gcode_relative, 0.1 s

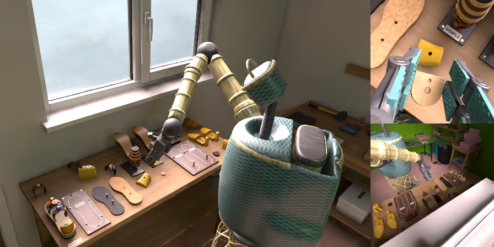R 558 -47 177, 40 0 -91, -15 -99 -7, 39. Base. Camera 54 1133 1151, 24 -83 -51, -94 -32 7

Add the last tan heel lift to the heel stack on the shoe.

G91 G1 X6.4 Y-22.4 Z5.4 A-0.4 B-0.5 C-3.8 S29.3
